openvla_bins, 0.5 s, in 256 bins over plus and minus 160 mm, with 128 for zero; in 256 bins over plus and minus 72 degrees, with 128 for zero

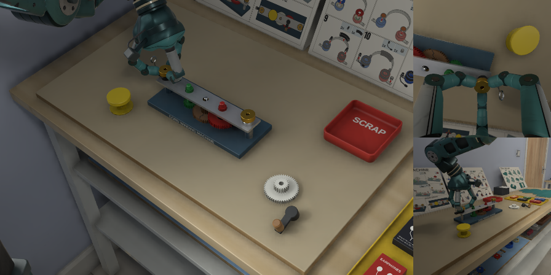R -82 -130 1264, 10 68 72, -52 -59 62, 21, tips 0 -20 135, 17 10 135, -16 9 135. Base. Camera 894, -9 -68 -72

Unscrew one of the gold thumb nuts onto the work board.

128 128 128 120 71 68 13 128 120 133 138 133 137 118 134 137 128 128 128
